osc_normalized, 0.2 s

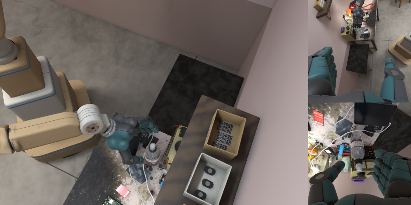R 457 -629 210, 52 -23 -82, 51 86 8, 94, tips 0 -61 180, 43 58 183, 14 58 183, -14 58 183, -43 58 183. L 635 -55 568, -10 -67 -73, -74 54 -40, 156, tips 0 97 180, 43 -93 183, 14 -93 183, -14 -93 183, -43 -93 183. Camera 394 -917 1188, 15 40 -90, 94 -34 1

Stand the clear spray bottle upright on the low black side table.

[-0.032, 0.027, -0.040, -0.114, -0.058, 0.076, -0.21, 0.000, 0.000, 0.000, 0.000, 0.000, 0.000, 0.000, 0.000, 0.000, 0.000, 0.000, 0.000, 0.000, 0.000, 0.000, 0.000, 0.000, 0.000, 0.000, 0.000, 0.000, -1.00, 0.000, 0.000, 0.000, 0.000, 0.000, 0.000, 0.000, 0.000, 0.000, 0.000, 0.000, 0.000, 0.000, 0.000, 0.000]
